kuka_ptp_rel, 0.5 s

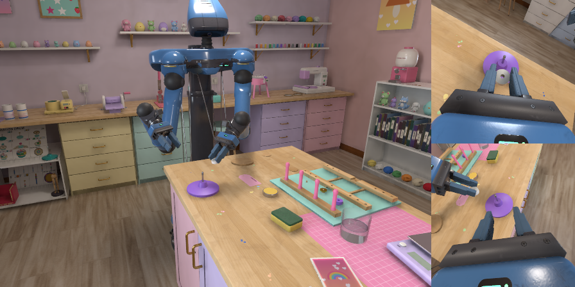R joints 34 22 123 48 -106 148, 554 -341 178, 71 39 -59, 48 -87 0, 44. L joints -26 38 84 31 -81 146, 636 -179 128, 31 -71 -63, -92 -40 0, 30. Torso joints 511. Base. Camera 1719 -575 594, -89 33 -33, 35 94 -1

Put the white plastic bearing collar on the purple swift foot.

L: PTP_REL {A1 -1.22, A2 3.74, A3 -6.97, A4 0.99, A5 2.10, A6 -2.55}
L: GRIP(0.3)
